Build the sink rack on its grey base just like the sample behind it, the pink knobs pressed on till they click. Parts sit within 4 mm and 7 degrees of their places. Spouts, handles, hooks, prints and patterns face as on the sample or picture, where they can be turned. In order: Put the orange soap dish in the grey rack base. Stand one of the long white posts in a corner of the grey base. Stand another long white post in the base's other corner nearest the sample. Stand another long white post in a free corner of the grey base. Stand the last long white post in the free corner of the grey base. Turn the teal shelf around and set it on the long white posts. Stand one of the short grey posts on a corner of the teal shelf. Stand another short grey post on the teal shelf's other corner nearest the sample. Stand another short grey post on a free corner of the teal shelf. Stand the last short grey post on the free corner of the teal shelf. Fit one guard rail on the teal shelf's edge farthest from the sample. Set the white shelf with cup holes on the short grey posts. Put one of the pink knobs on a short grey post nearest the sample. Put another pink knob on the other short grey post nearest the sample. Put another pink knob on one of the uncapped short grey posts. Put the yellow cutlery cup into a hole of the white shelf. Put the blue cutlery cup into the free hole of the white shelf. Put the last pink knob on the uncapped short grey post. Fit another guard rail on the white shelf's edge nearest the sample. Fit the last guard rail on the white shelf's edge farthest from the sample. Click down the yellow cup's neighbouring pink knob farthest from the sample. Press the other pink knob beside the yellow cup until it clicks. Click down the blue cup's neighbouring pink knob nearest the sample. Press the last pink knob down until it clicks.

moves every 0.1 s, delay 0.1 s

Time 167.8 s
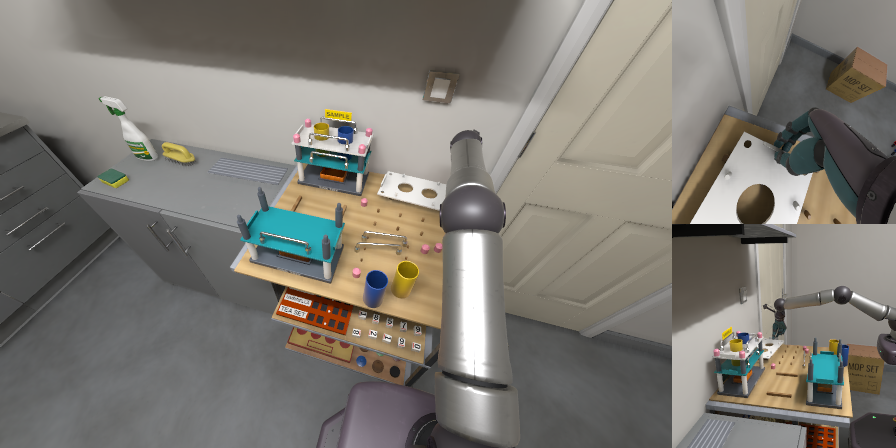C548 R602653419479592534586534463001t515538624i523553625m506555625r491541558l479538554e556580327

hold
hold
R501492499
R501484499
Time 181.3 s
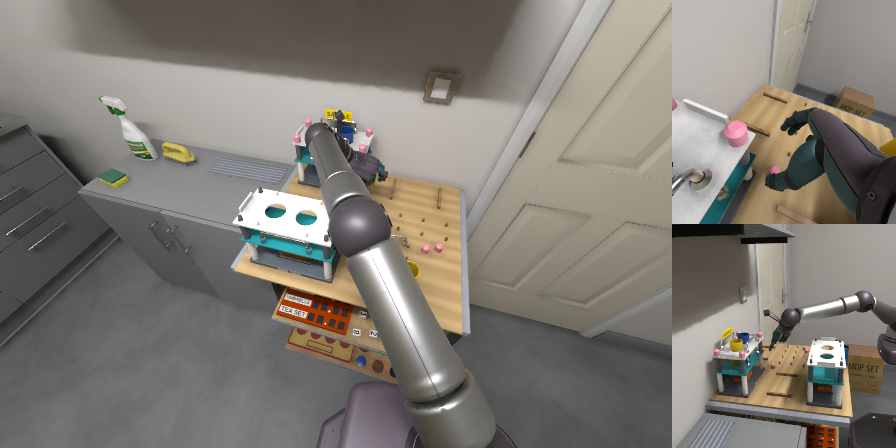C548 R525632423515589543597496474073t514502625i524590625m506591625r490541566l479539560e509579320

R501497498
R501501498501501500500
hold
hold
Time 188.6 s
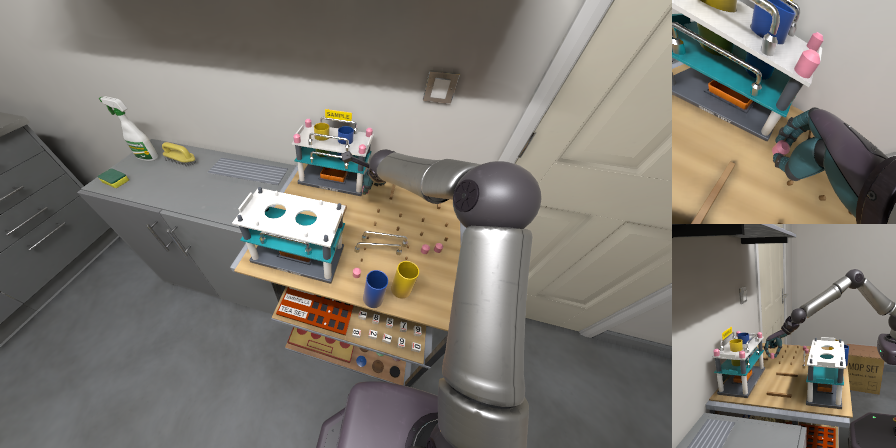C548 R526645423482598510529496596014t516534623i524562625m506562625r490541558l479539553e552558314

R500421498499497499500i498490497m500489495r500501499l500501499
R500420498500497499500m500489495l500501499
R500421498500497499500
R500421498500497499500t502521492i498489496m500488495r499501499l500501499
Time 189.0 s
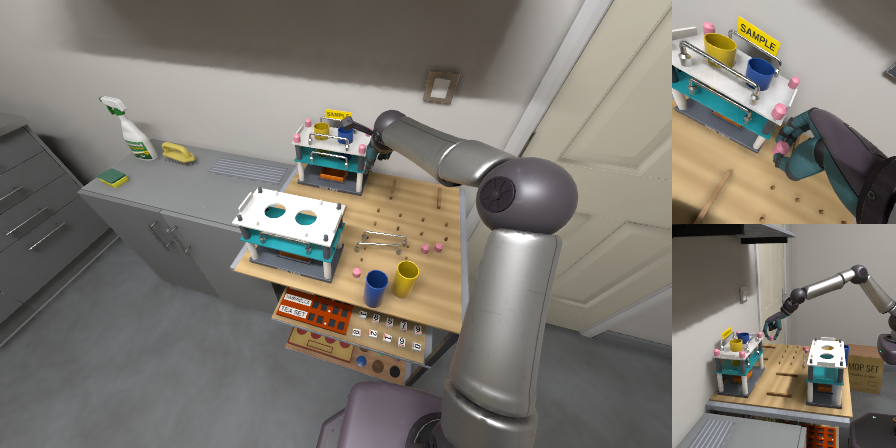C548 R525621424483598509526496596014t516534623i524562625m506563625r490542557l478541552e556553308

R495423496499497499500
R486427493499497498500
R469443485499497498500
R452462478500497498500e480492493
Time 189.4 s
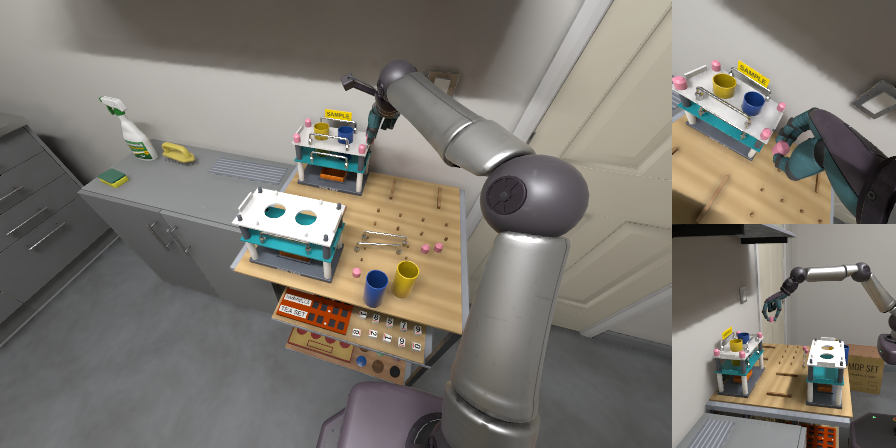C548 R524597423484598508523496597014t516533623i524562625m507563625r490542556l478542551e554551306

R439482472500497499500
R433497469500497499500
R431507468500497499500
R431511468500497499500
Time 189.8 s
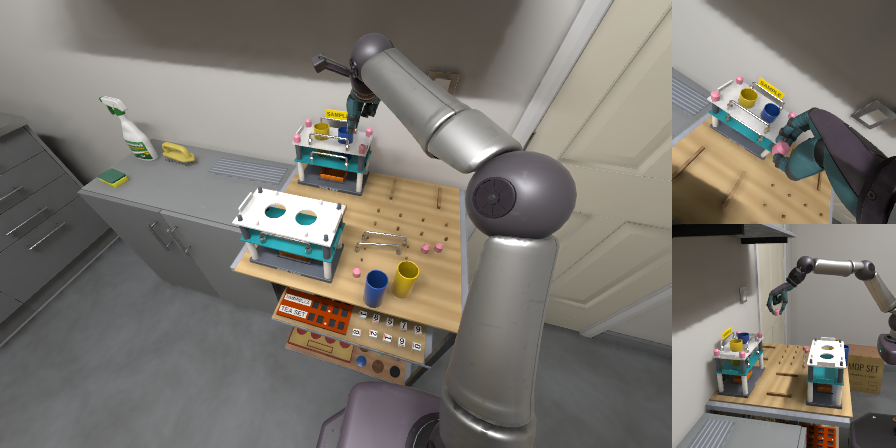C548 R507588416485599507520496598014t516533623i524562625m507563625r490542556l478542551e547548303

R431513468500497499500
R431513468500497498500
R430513468499497498500
R430513468500497498500
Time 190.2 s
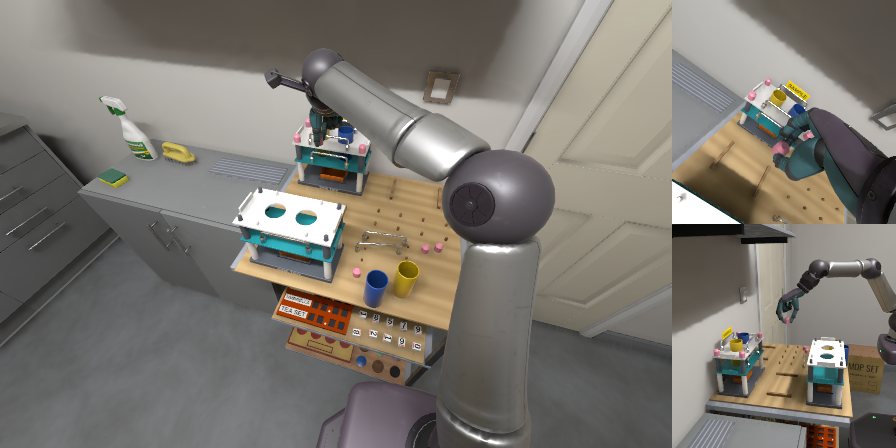C548 R486592407487599506517496599014t516533623i524562625m507563625r490542556l478542551e539546301

R430514468500497499500
R432515468500497499500e467509503
R436520470
R443523473
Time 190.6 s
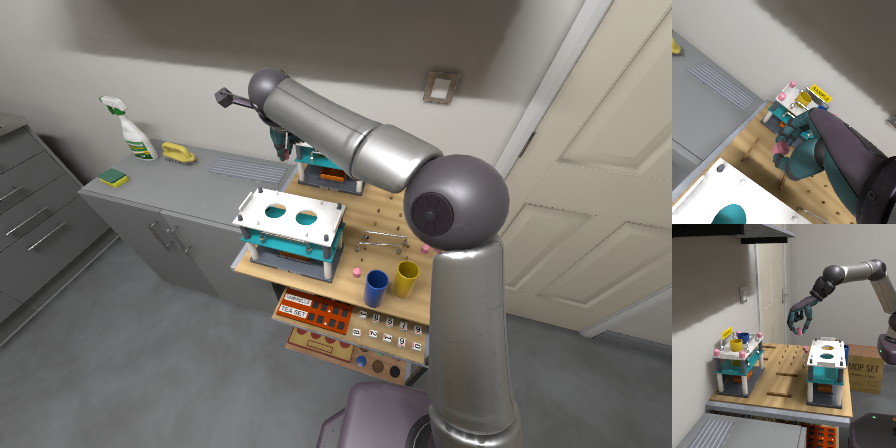C548 R464597397488599505513496599014t516533623i524562625m507563625r490542556l478542551e529547300

R459524480500499500500
R475521487
R489516493
R496511497
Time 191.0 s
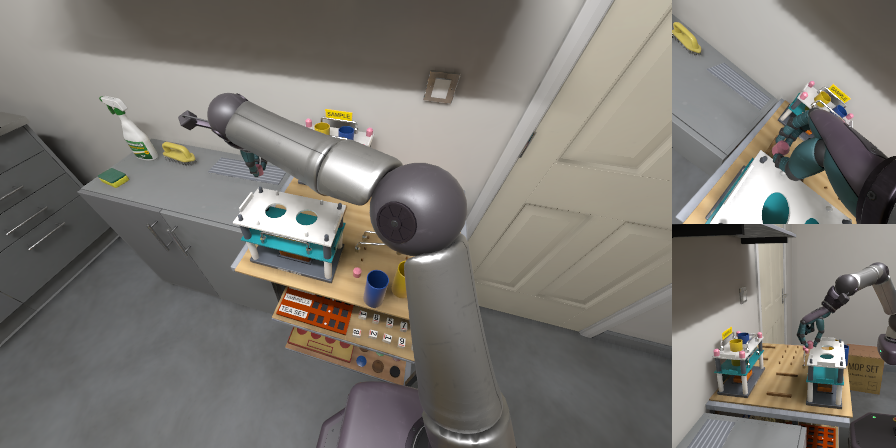C549 R449604385489599505511496599014t516533623i524562625m507563625r490542556l478542551e522550296

hold
hold
hold
hold
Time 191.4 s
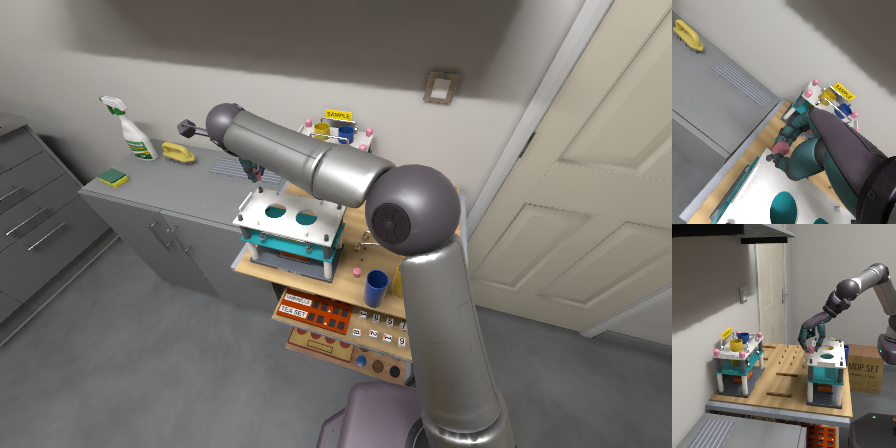C548 R447607390489599505512496599014t516533623i524562625m507563625r490542556l478542551e520550301

R502508497500500502500
R502516496501500504500
R502518497501500504500
R502516497
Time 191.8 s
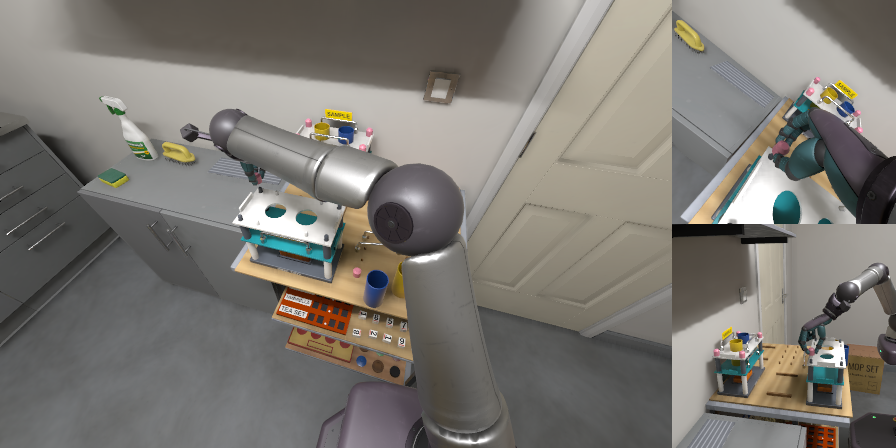C548 R448610390487599505512496599014t516533623i524562625m507563625r490542556l478542551e521550301

R501513498
R501512499
R501512499
R501511499
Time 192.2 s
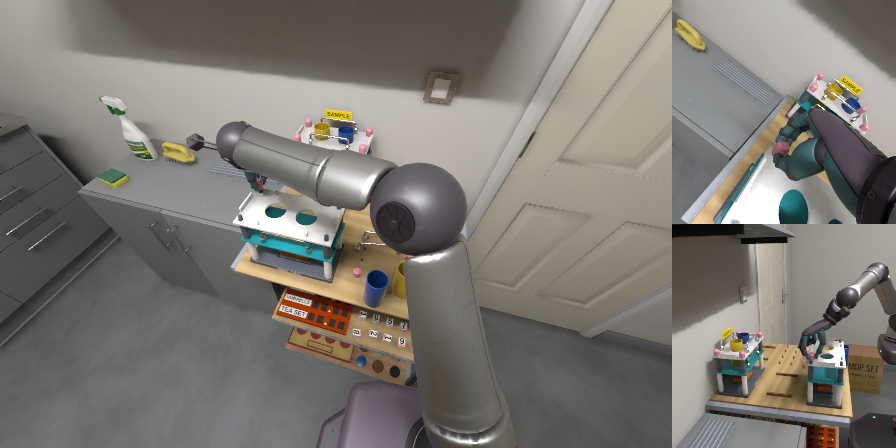C548 R448614390485599506512496599014t516533623i524562625m507563625r490542556l478542551e521550301

R501508498
hold
hold
hold
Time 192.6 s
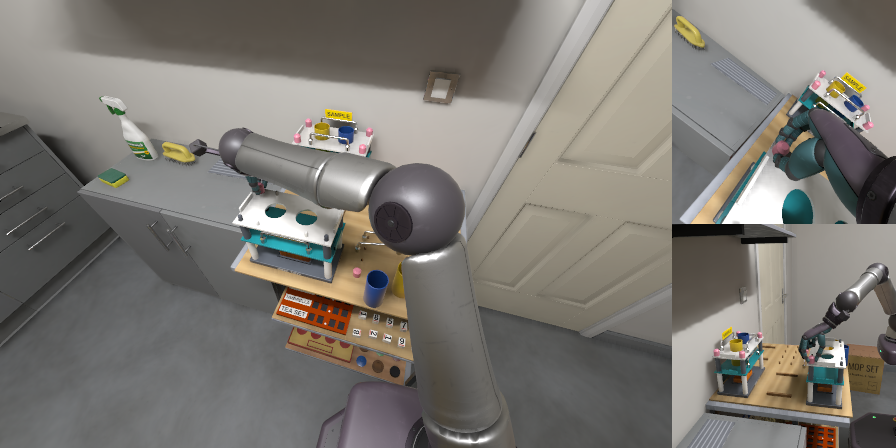C548 R448617390485599506512496599014t516533623i524562625m507563625r490542556l478542551e521550302

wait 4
R500498498
hold
hold
R501498499t501511496i499494498m500494497
R501497499t501500500i500499500m500499500
Rt500498500i500502500m500502500
Rt500497500i500504500m500504500
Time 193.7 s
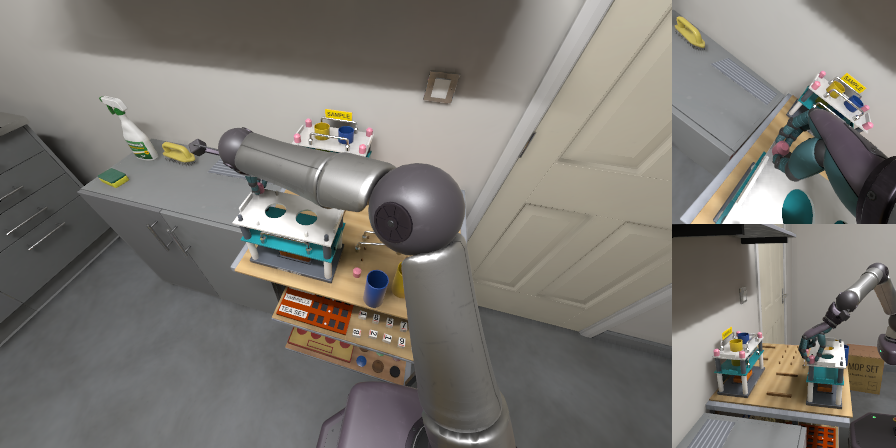C548 R448617390485599506512496599017t516531624i524563625m507563625r490542556l478542551e521550301

R501498498t499490500i500511500m500511500r500499502l500499501
R501496498t499477501i500525500m500524500r501497503l501497503
R501490498t500475501i500524501m500523500r500499506l500499504
R501481499t500483500i500515500r500499504l500499503
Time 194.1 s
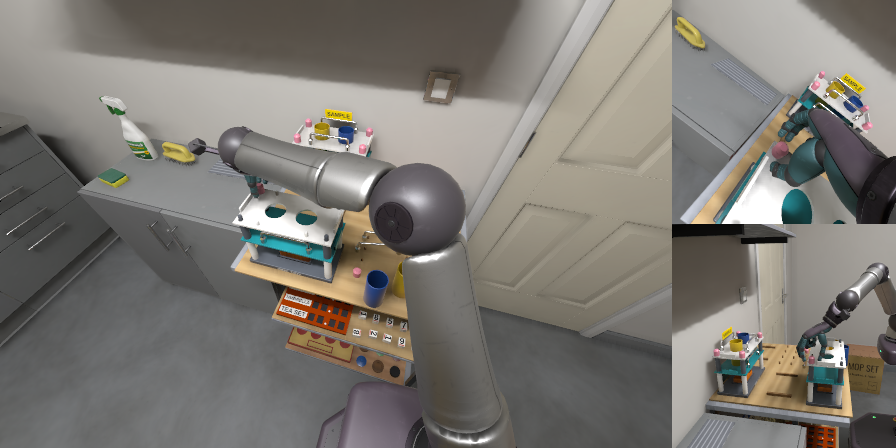C548 R448616390485599506512496599052t515515624i524582625m507582626r490540559l478540553e521550301

R505467498m500505500r500500503l500501504
R513457497r500500502l501499504
R531458495t500499500r500500502l501499504e523484488
R550469493500500499500r500500502
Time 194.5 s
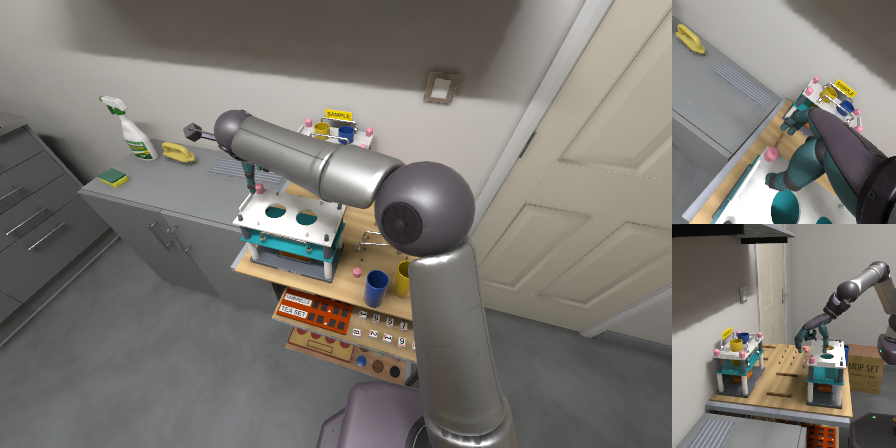C548 R450607389485599506512496599073t515503624i524591625m507591625r490540563l478539558e522548300

R564486491500500498500r500500502
R570500490r500500502
R571510489499500498500
R572515489499500497500
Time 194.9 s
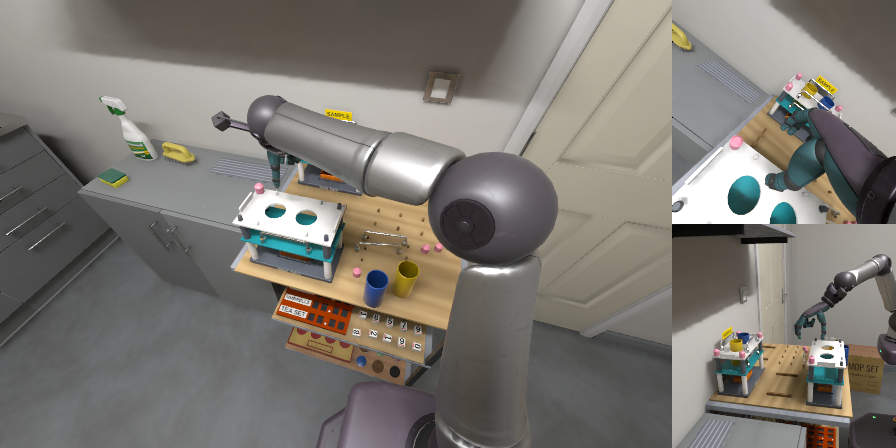C548 R468602387486599506512496599073t515503624i524591625m507591625r490540566l479539560e533541293

R573517489
R573518489499500497500
R574518489
R573518490500500497500
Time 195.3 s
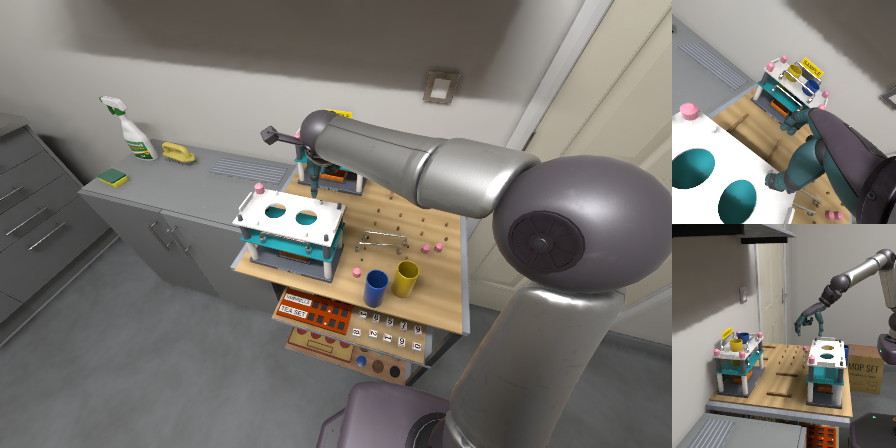C548 R491608384489599505512496599073t515503624i524591625m507591625r490540566l479539560e543535283

R573518490e521492476
R573518490500500497500
R573518489
R573517489499500497500
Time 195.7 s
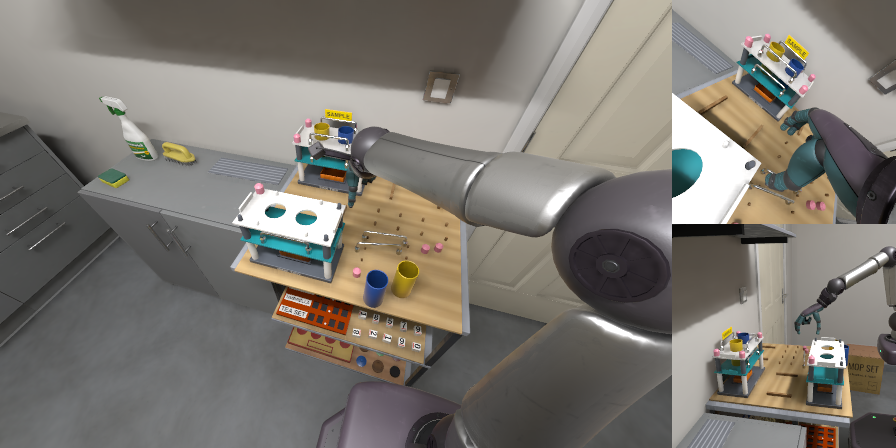C548 R513614382492600505512496599073t515503624i524591625m507591625r490540566l479539560e549533275

R573517489
R573517490500501497500
R573517490500501497500
R573518489
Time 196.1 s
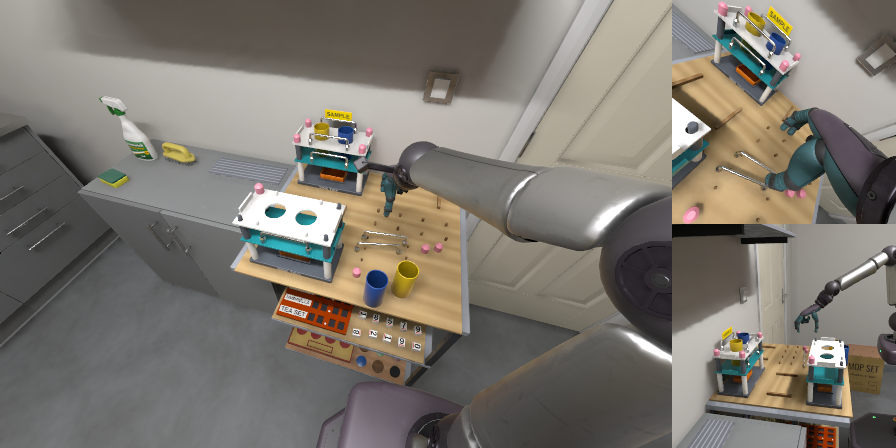C548 R536619379494600504512496599073t515503624i524591625m507591625r490540566l479539560e554532270

R573518489499500497500
R573519489
R571523490500500497500
R567529490e535509504
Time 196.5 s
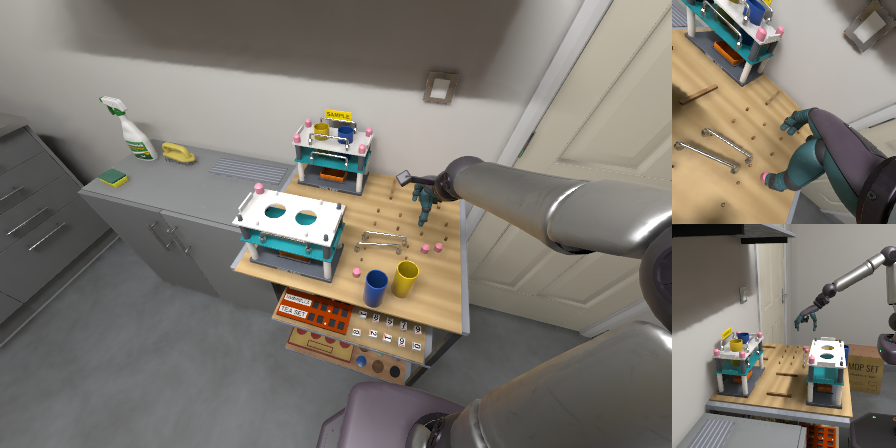C548 R558625376497600503512497599073t515503624i524591625m507591625r490540566l479539560e560532268

R557541491500500497500e535512512
R546551493e532515520
R529559495e522516529
R516559497e511516534
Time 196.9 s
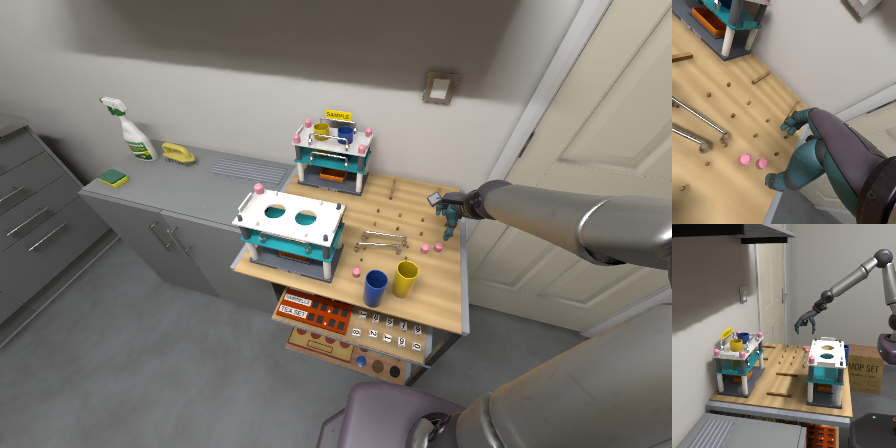C548 R576638373499600503512497599073t515503624i524591625m507591625r490540566l479539560e570535271

R505549497500500499500e503513531
R501535498
R500521498
R500512499
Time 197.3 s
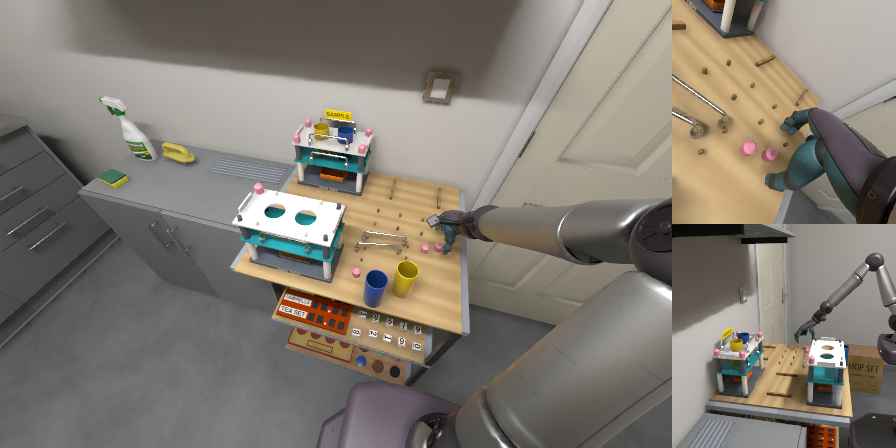C548 R578653373500600503512497599073t515503624i524591625m507591625r490540566l479539560e573540280

R500507499
R500503499
hold
hold
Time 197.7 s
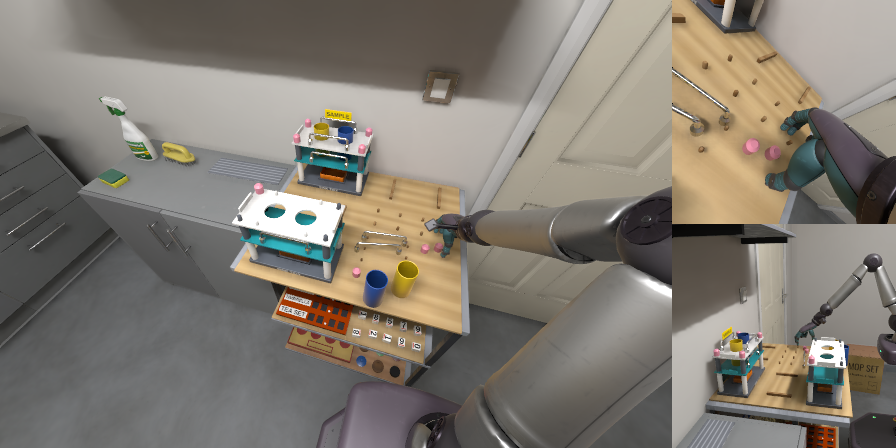C548 R578656373500600503512497599073t515503624i524591625m507591625r490540566l479539560e573541283

R500499499
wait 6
R500507500t500513500i500487500m500488500
R500514501
R500519501t500512500i500488500m500488500
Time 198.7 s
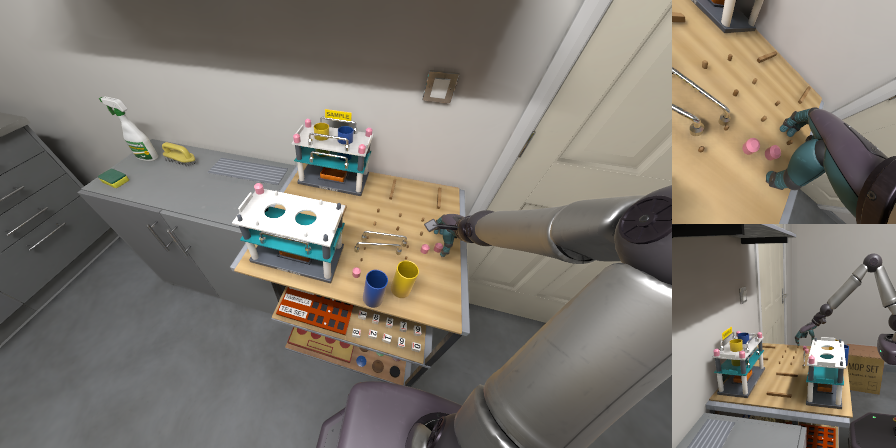C548 R578657373500600503512497599059t515510624i524583625m507584626r490540566l479539560e573541283

R500518500t500510500i500488500m500488500
R500512499t500509500i500488500m500488500
Rt500509500i499488500m500487500
Rt500510500i499495500m500494500
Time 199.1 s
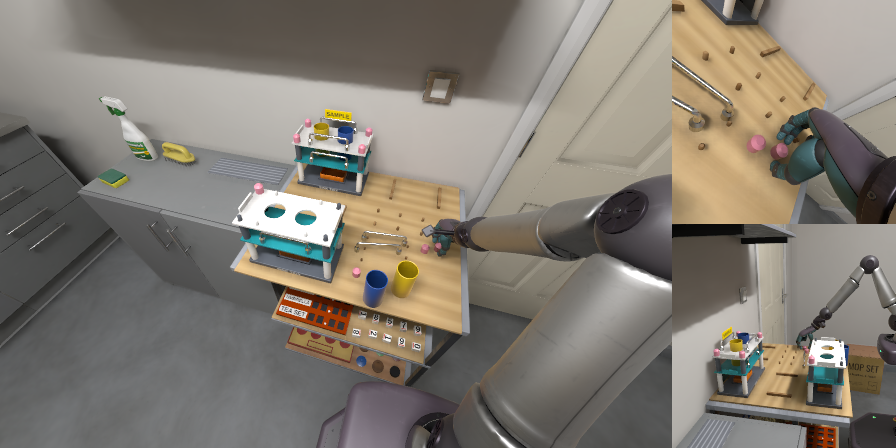C548 R578662373500600503512497599031t515522624i524568625m507569626r490540566l479539560e572543288

R500501499t500509500i500494500m500494500
Rt501508498i500494499m499494498r500500499l500500499
R500499499t502521492i498486496m499486495r500500497l500500498
R500493499t504534484i497482493m499481491l501500497
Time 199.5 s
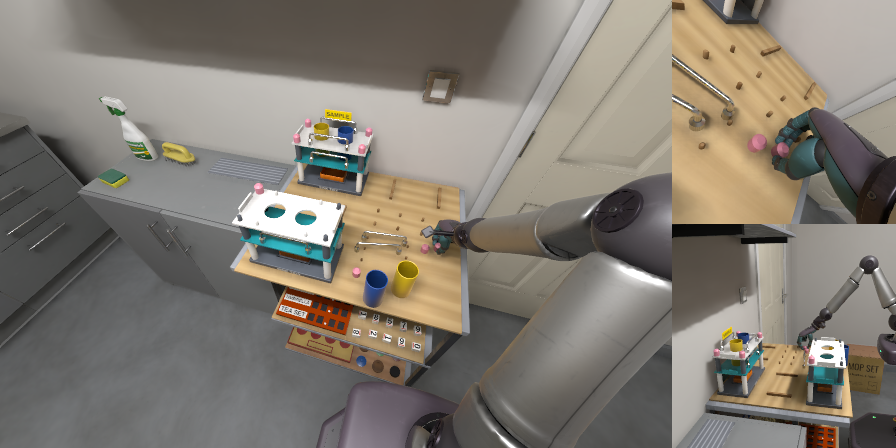C548 R578662373500600503512497599016t516530624i524561625m506562625r490540565l479539559e572543288

R499484499t503531486i497484494m499484492r500500497
R492470499500501499500t502522491i498488495m499488494r500500497l501501497
R483459499500502499500t501514495i498491497m499491496r500500497
R467452500500504500500t500511496i499493497m500493497r500500497l500500498
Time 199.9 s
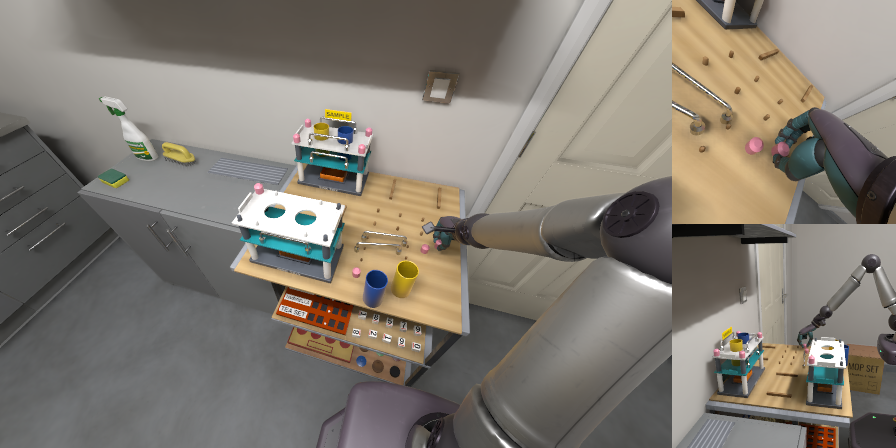C548 R577657373501600503512497599013t516532623i524560625m506561625r490540561l479540556e572542286

R454451500500506500500t500510497i499494498m500494498r500501497l500500498
R443452500500508500500t500510497i499495498m501495498l500500498
R437454499500509500500t500511497m500494498r500501498l500501498
R435455499500509500500t501513496i499494498m500493497
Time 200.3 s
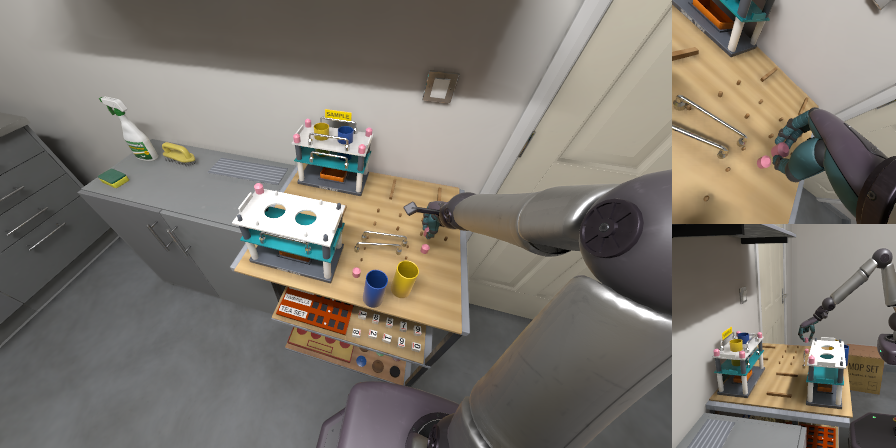C548 R563642374501600503519497598015t515531623i524560625m506561625r490541558l479540553e557535278

R434456499501509500500r499501499l500501499
R434457499501509500500t501515495i498493498m500492496l500501499
R434457499500510500500t501517494i498492497m500491496r500501499
R434457499500510500500t501519494i498491497r500501499l500501499
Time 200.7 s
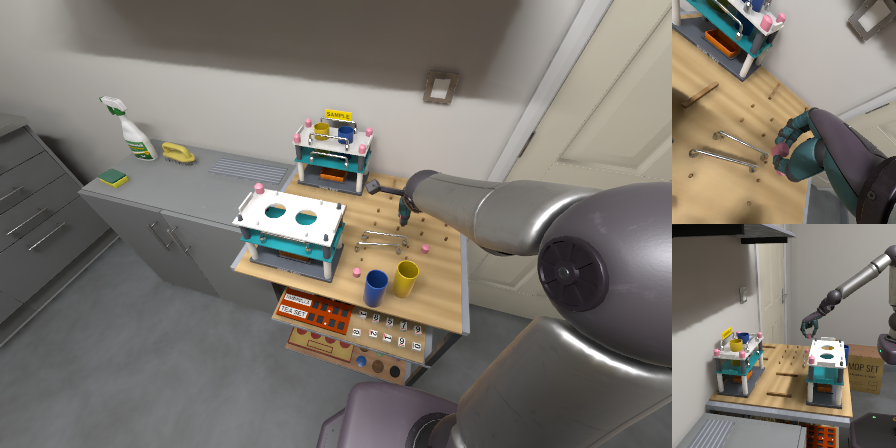C548 R543629374501600503528496596014t515531623i524560625m506561625r490541557l478541552e543531271

R434457499500510501500t502522492i498489496m500489495r500502499
R434457499500510501500t502523492
R434458499500509501500t502522492
R436461499500508500500t502521492
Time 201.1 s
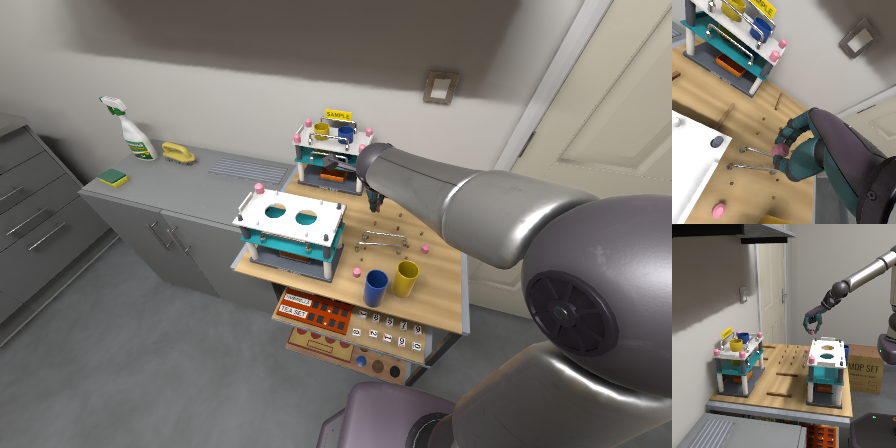C548 R522616374501600503539497592014t515531623i524560625m507561625r490543556l478542551e539531268

R440466499500506500500
R452477498500504500500t501519494i498490497m499490496
R466487498i498491497
R482497498t501518494
